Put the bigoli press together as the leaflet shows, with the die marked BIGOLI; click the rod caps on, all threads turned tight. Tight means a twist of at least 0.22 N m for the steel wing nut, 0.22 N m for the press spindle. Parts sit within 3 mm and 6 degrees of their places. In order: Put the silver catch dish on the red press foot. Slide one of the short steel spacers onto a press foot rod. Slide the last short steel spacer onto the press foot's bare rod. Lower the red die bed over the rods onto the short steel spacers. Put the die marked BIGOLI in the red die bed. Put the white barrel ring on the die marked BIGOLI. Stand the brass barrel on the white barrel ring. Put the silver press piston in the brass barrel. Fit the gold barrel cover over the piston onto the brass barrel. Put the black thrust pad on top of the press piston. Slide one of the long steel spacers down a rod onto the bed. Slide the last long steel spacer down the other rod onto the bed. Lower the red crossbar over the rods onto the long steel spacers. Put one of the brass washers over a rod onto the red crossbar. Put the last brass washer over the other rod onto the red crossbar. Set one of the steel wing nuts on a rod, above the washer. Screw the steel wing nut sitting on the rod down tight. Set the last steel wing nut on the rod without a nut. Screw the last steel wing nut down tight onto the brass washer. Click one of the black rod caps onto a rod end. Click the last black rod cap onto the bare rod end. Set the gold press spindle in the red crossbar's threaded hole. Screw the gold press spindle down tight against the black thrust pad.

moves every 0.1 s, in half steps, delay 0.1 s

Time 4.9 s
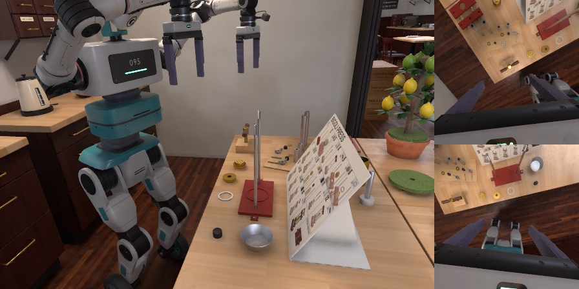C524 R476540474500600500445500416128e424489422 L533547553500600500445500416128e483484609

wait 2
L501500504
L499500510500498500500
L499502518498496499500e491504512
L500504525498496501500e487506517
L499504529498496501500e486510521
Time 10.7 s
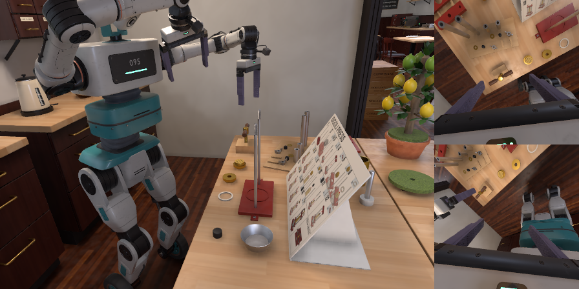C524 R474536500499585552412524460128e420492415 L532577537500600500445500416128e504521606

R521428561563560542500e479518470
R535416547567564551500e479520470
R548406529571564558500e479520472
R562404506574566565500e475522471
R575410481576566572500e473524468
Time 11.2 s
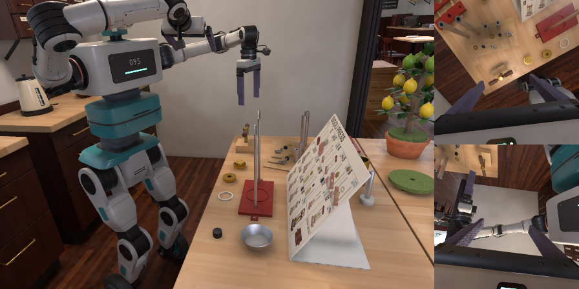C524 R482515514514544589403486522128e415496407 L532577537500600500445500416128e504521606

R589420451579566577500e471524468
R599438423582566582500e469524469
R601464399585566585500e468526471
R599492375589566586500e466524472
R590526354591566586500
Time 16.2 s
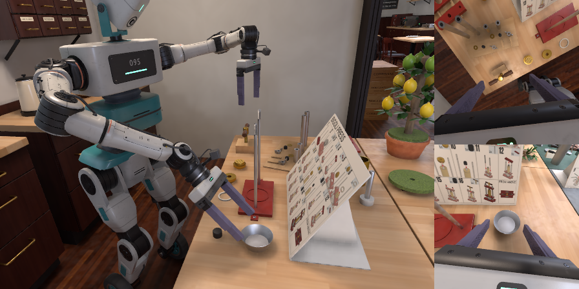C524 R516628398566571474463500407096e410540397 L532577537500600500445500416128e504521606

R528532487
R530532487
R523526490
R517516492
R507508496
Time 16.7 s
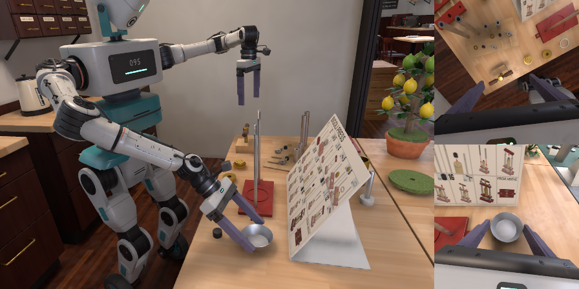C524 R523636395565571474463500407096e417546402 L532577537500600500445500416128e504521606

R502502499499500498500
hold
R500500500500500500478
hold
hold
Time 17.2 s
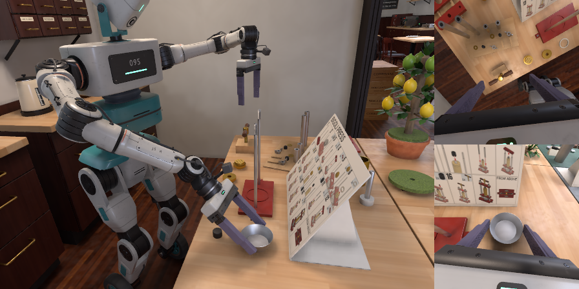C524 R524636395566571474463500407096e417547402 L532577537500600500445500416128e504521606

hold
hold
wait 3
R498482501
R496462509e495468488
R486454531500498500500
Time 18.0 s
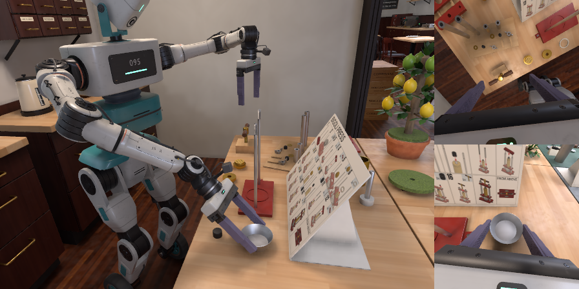C524 R523635395566571474463500407088e417546402 L532577537500600500445500416128e504521606

R473458555
R465458578500496500500
R461456591500494500500e487476488
R459458599500494500500e490476491
R459460599500494500500e501482498
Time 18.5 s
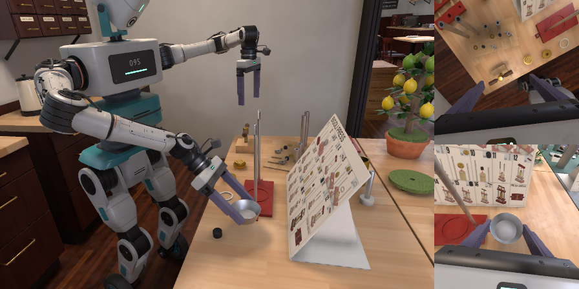C524 R516623411567570476466500406088e412539398 L532577537500600500445500416128e504521606

R469474603500492500500
R484490606500490500500
R511518598500490500500e547524535
R536542584502490501500e558532548
R556550562500490500500e555532552
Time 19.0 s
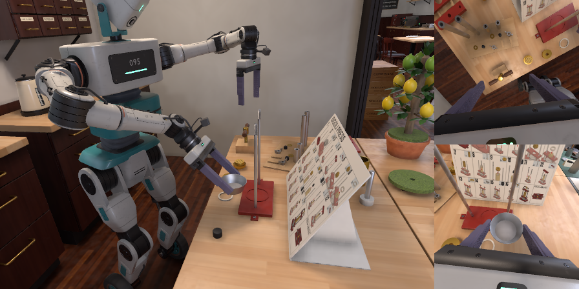C524 R510618439568570481473500404088e418539401 L532577537500600500445500416128e504521606

R567546543500492500500
R566532524500494500500
R556516509
R544506497
R533502494
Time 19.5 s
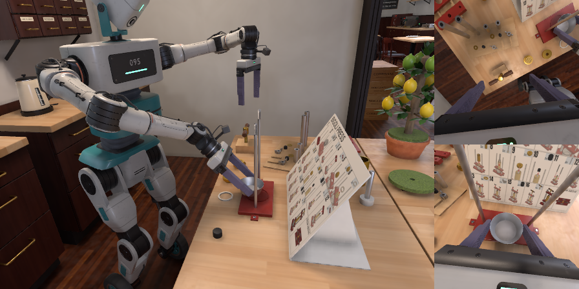C524 R527629449569571485479499402088e430546414 L532577537500600500445500416128e504521606

R518500496
hold
hold
hold
R501508498
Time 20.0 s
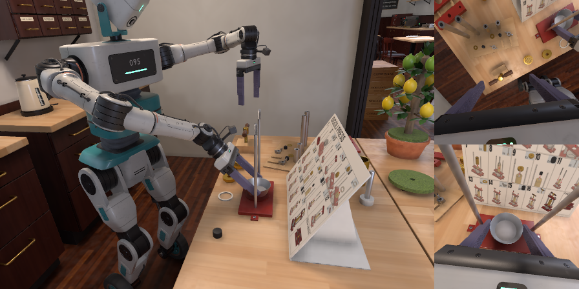C524 R531629448569571485479500402088e432547417 L532577537500600500445500416128e504521606

R499514498501500498500
R498514499
R500510500
R502508501
R500506500
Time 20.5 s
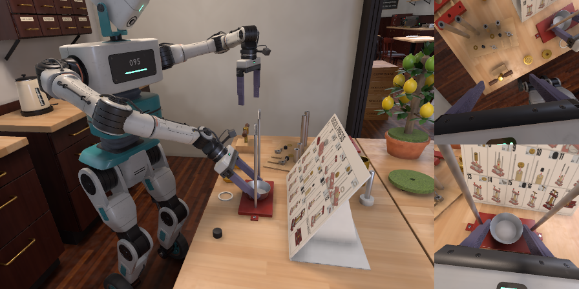C524 R531632448570570485479500402088e432549417 L532577537500600500445500416128e504521606

R498504499
hold
hold
R500502500500500500510
R500502500500500500507
hold
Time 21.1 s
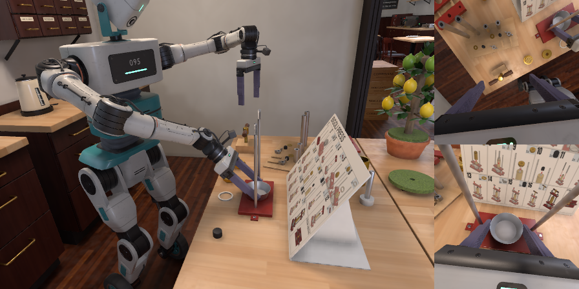C524 R531633448570570485479500402088e432550417 L532577537500600500445500416128e504521606

hold
hold
hold
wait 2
R491490502e500486494 L514512495499498496460
R482482504 L531528492494496490460
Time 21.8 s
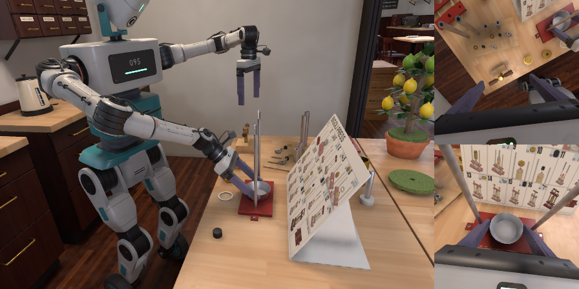C524 R531633448570570485479500402095e431550417 L532577537500600500445500416128e504521606

R479478501 L554548485491494485460
R477478502 L572560480489492480500
R472474495501500504500 L581570476485490477500
R464470488502500507500 L585572477484490473460
R444460469503500511500e468452456 L589572478484490473460
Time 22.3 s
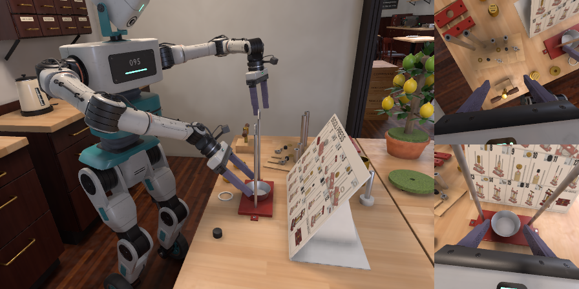C524 R525627448569571486480500402095e429545412 L547590533514599492451500413088e504525606

R425450453504500516500e451434444 L587572475486490474467
R416444443503500519500e441422443 L587572475487490472500
R412442442503500521500 L584570479487490472500
R412440442505500522500 L575560481488492476500
R412440442505500522500 L562550483491494481500e510518478
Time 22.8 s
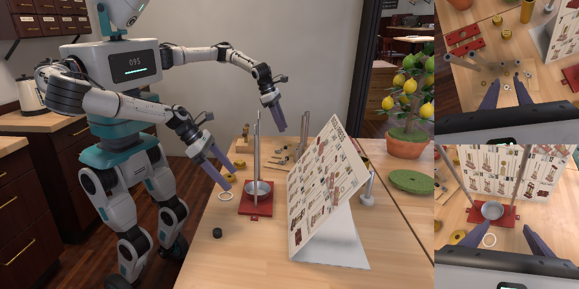C524 R505613436559580488480500402095e415528398 L571610527538591483459500409038e507532601

R413440440505500522500 L545536487494494484500
R411440439505500522500e413444477 L529522491495496488500
R410440441505500522500 L515510498
R410438441505500522500
R410438441505502522500
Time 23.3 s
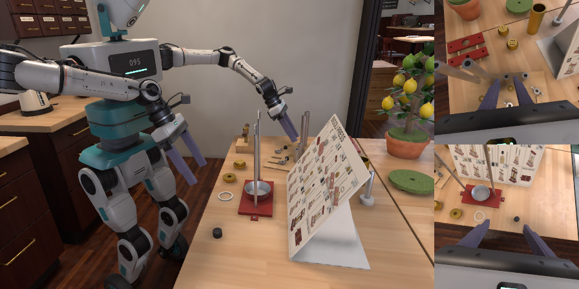C524 R481596420543590491480500402095e390513390 L581619525549585480463500407038e509536597

R410438441505500522500
R411438439503500521500
R411438439503500521500e431490504
R410438441505500522500e440490507
R410438441505502522500
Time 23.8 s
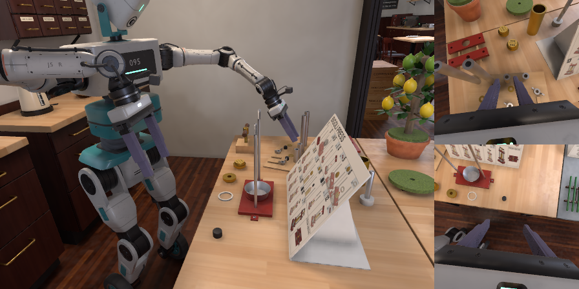C524 R456579404526597495480500402095e367510388 L582619525549585480463500407038e509536597

R411436439505502522500
R411436439504500524500
R417442445503500521500
R430450452502500517500
R447464465503500513500
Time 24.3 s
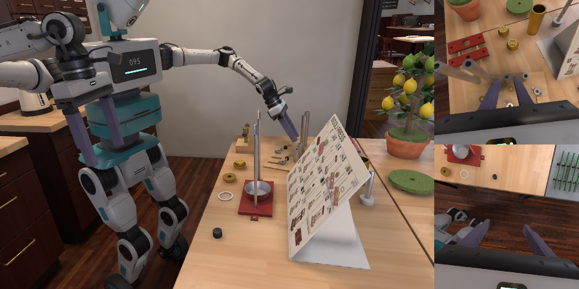C524 R433563389507600499480501402095e354511390 L582619525549585480463500407038e509536597

R467476477501500511500
R485488488
hold
hold
L507512496
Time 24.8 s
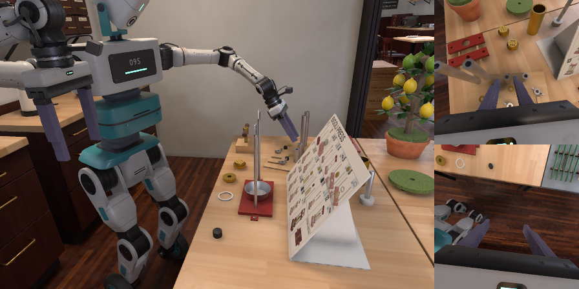C524 R425557383500600500480500402095e353511391 L582619525549585480463500407038e509536597

L517526492
L521536489
L521536489
L517528492
L511518497
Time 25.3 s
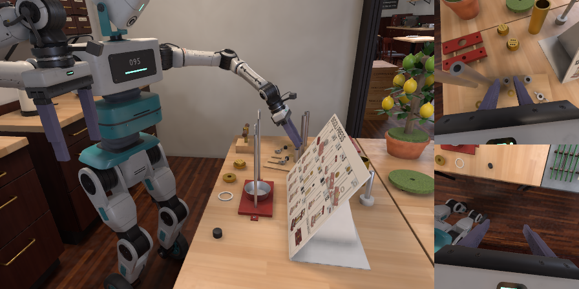C524 R425557383500600500480500402095e353511391 L586626523549585480463500407038e511539591

L506508500
L502502501
hold
L500500500500500500462
hold
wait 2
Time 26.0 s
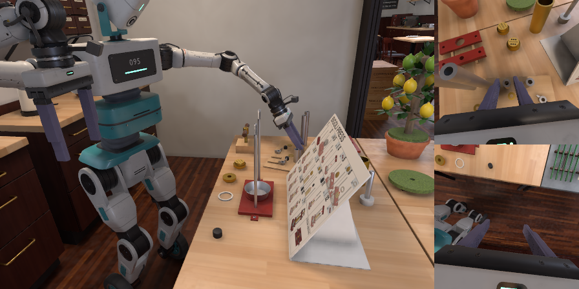C524 R425557383500600500480500402095e353511391 L587628522549585480463500407038e511541589

hold
hold
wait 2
L500488500
L500476500
L500468500
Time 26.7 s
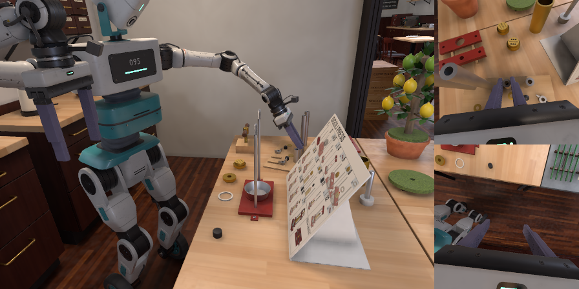C524 R425557383500600500480500402095e353511391 L587628522549585480463500407021e511540590

L499462498
L492446490500504500500
L484430481500508500500
L471414468500514500500e499466512
Re497494503 L460404454500518500500e496460509
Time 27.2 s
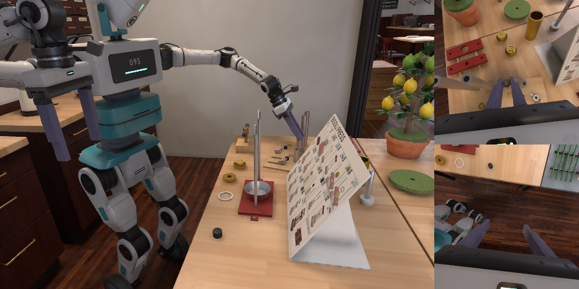C524 R425557383500600500480500402095e353511391 L586615520549585479460500408021e511536593

L455400451500520500500e500464508
L453400450500522500500e500470500
R500500500 L454400448500522500500e502466494
L454400448500522500500
L454400446499522502500
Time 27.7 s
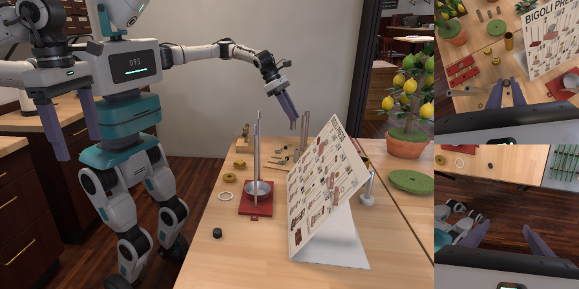C524 R425557383500600500480500402095e353510391 L574588507544585470444500417021e510526594

L452404446499524502500
L446410440500526500500
L439420434500528500500
L431434426500532500500e506466462
L424448418500536500500
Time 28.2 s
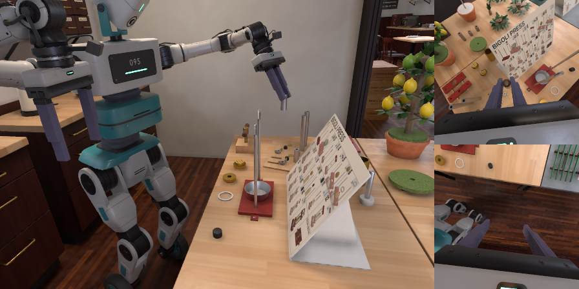C524 R425557383500600500480500402095e353510391 L559563492536585461426500433021e512518588

L423462417500536500500
L424472420498534499500
L435480433498530501500
L450484447499524502500
L464488464500516500500e501488471
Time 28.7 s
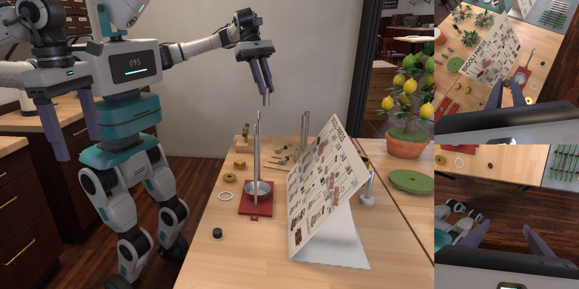C524 R425557383500600500480500402095e353510391 L539553470522585452409500460021e514513575

L476492475498512499500
L487494486
hold
hold
hold
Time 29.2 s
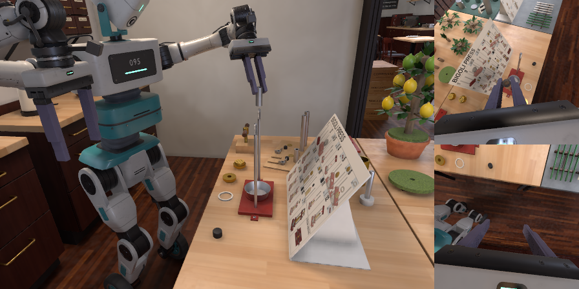C524 R425557383500600500480500402095e353510391 L534551464516585449405500469021e514512571

L500508500
L500518500
L502518501502500501500
L500512500
L498514499
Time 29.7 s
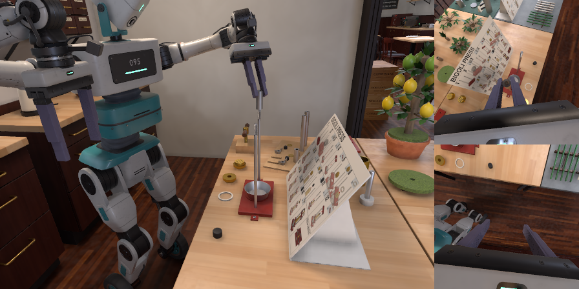C524 R425557383500600500480500402095e353510391 L534554464516585450405500468021e514513571

L500520500
L502538501
L500556500
L498572499e503526511
L500578500e503530511
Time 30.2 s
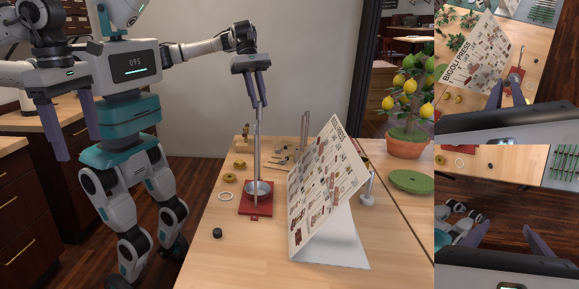C524 R425557383500600500480500402095e353510391 L534564464516585450405500468021e515517571

L499580502e503530505
L499582502
L500582500
L500582500
L500582500
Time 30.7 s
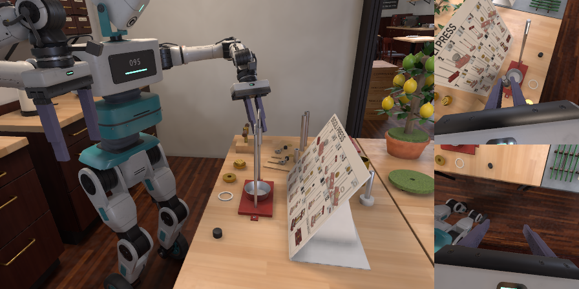C524 R425557383500600500480500402095e353510391 L534587464516585450405500468021e516526573

L500580500e501528498
L500580500
L499580502
L499582502
L500580500
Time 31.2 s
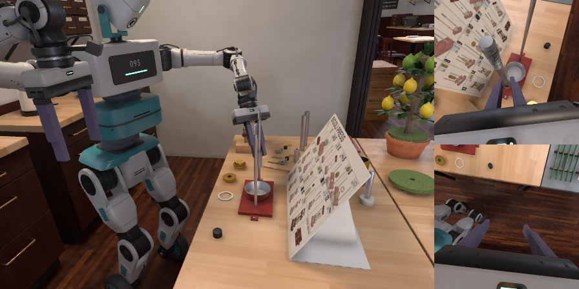C524 R425557383500600500480500402095e353510391 L534610464516585450405500468021e516535571

L500572500
L500560500
L499542502
L499524502e498508493
L500510500e499498496
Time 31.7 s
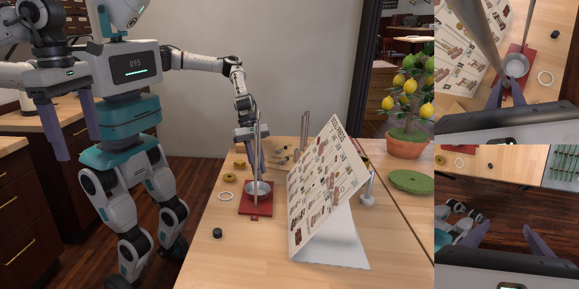C524 R425557383500600500480500402095e353510391 L534626464516585450405500468021e515544569

L500502500
hold
hold
L499502502500500500515
hold
hold
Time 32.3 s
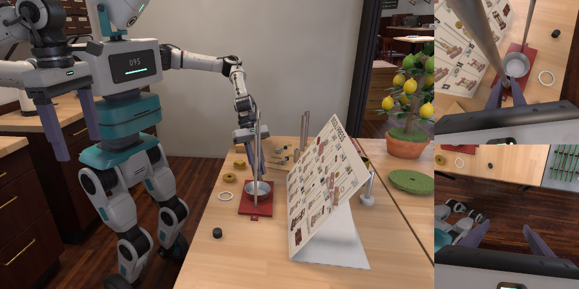C524 R425557383500600500480500402095e353510391 L534627464517585450405500468021e515544568

L500502500
hold
hold
hold
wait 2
L498488506
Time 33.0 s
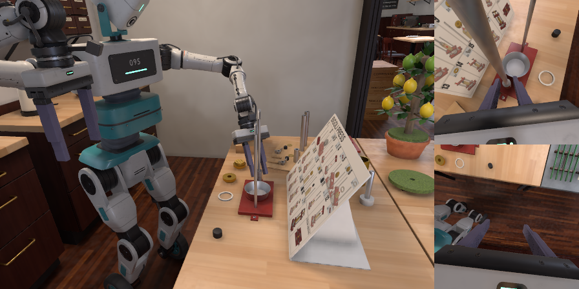C524 R425557383500600500480500402095e353510391 L534627464517585450405500468036e515544568

L496478514
L495470519
L492468523
L490470530
L493474542500498500503
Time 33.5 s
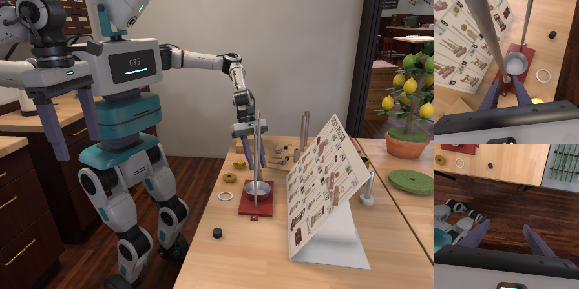C524 R425557383500600500480500402095e353510391 L533621468517585450405500468036e515541573

L514486555500492500500
L541496563500484500500
L566504569499478502500e490488547
L582504571499474502500
L590502574500470500500
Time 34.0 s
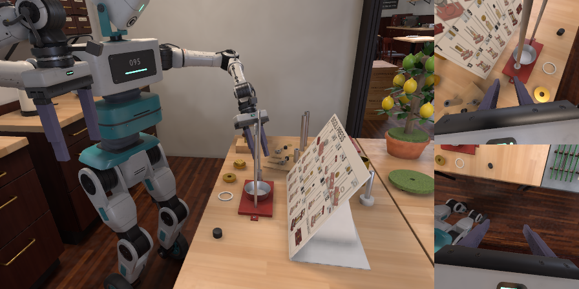C524 R425557383500600500480500402095e353510391 L540618483522585452409500458039e513538587

L588502573500470500500
L588504573502470499500
L589504571502470499500
L579502562500474500500e494492513
L565502552500478500500
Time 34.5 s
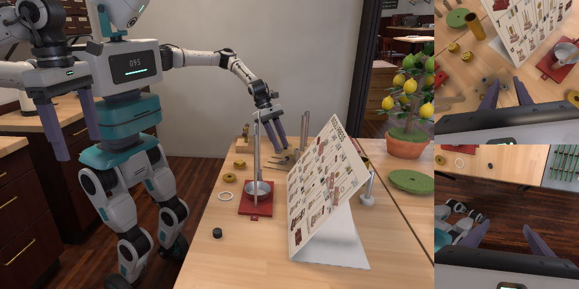C524 R425557383500600500480500402095e353510391 L564619503535585460424500435039e510538595

L548502538501484498500
L529502524501490498500
L515500512
hold
L500500500
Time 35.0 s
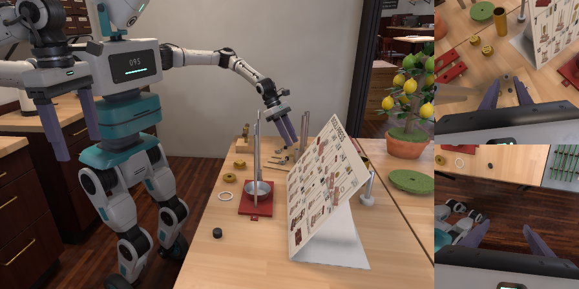C524 R425557383500600500480500402095e353510391 L576619513540585465433500425039e509537596

hold
L501502498
L506512493
L512524487
L515534481
L517536484
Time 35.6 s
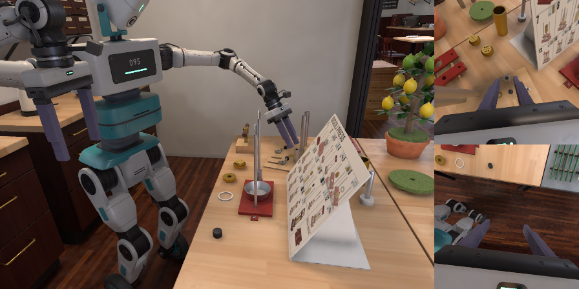C524 R425557383500600500480500402095e353510391 L577622511540585465433500426039e510539593

L514528487
L508518492
hold
hold
L500500500
